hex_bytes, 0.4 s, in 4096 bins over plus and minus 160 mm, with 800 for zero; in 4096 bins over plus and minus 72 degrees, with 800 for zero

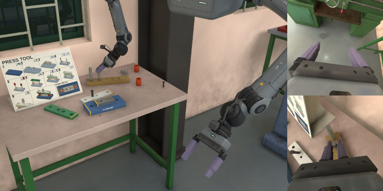R -283 759 1720, -71 70 1, 1 0 100, 19. L 182 660 733, -59 67 -44, -60 0 80, 94. Base. Camera 854, 1 48 88, 100 -1 0

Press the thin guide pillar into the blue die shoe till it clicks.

86D7FE795800800800F04800800800800800800000800800800
